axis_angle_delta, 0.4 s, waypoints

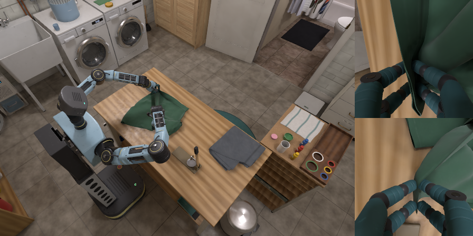R 432 -192 107, 1 5 -100, 99 14 2, 0, tips 18 -3 131, 19 12 133, -19 12 131, -19 -3 131. L 705 143 38, 55 1 -84, -84 -1 -55, 0, tips 20 3 132, 19 -12 132, -19 -7 132, -19 8 132. Base. Camera -21 -810 1334, 41 40 -82, 70 -71 1

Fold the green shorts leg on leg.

right position: -4.0 1.8 -4.3; rotation: 0.18 0.51 -0.84 1.6; thumb: 0.1 2.5 -1.6; index: 0.0 -3.9 -2.7; middle: 0.0 -3.5 -2.3; ring: 0.0 3.3 -2.6
left position: 0.0 0.0 0.0; rotation: -0.09 -0.98 -0.16 0.1; gripper: 0.1; thumb: -0.1 -2.6 -1.7; index: 0.0 4.0 -2.7; middle: 0.0 3.7 -2.8; ring: 0.0 -3.6 -2.7
base: 0.0 0.0 0.0
